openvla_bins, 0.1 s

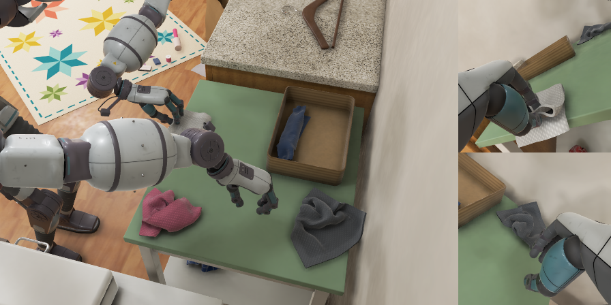R 55 129 1151, 0 65 76, 99 11 -10, 34, tips 21 31 153, 30 85 154, 6 85 154. L -182 -108 1461, 46 57 68, -89 32 33, 2, tips 21 -47 152, 30 -68 154, 5 -70 155. Camera 1079, -1 -65 -76

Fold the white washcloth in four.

128 128 128 128 128 128 72 128 128 128 128 128 128 128 128 128 127 129 130 128 128 128 0 128 128 128 128 128 128 128 128 128
